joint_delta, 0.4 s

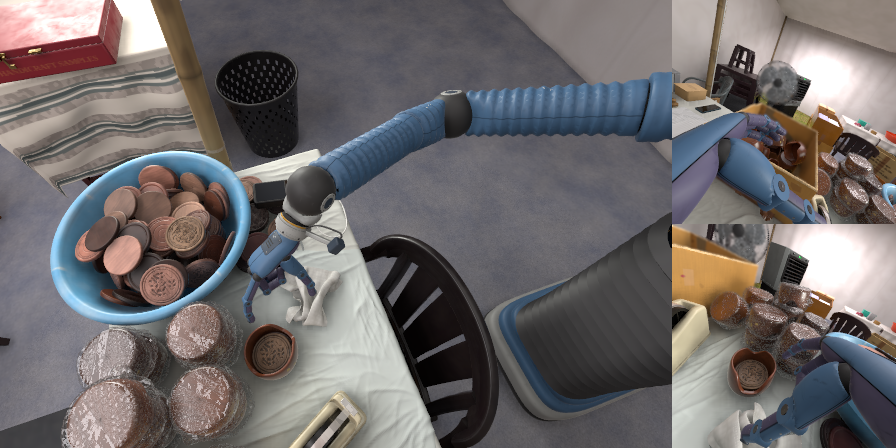R joints 72 40 -48 83 66 -61 29, 948 -254 107, 6 39 -92, 98 13 12, 72, tips 22 -16 141, 23 111 142, 6 31 68, -9 28 62. L joints 54 24 -15 123 18 -85 96, 796 183 339, 65 -65 -38, -72 -69 -5, 116, tips 15 27 139, 23 -111 142, 6 -111 142, -11 -111 137. Torso joints 229. Camera 891 -9 785, -12 -48 -87, -95 32 -4

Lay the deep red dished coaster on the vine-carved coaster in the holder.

R405571569607421553776500t500500500m500500500r500500500 L500500500499500500500500
